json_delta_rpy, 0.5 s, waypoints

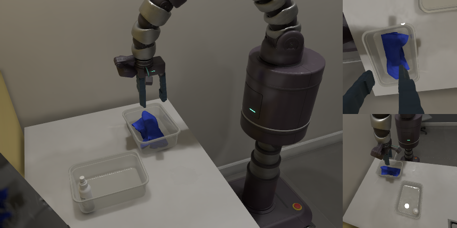R 573 -67 181, 0 -17 -98, 100 4 -1, 64. Camera 836 926 835, -29 -77 -57, -93 36 -2

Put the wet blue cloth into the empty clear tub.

{"done": true}
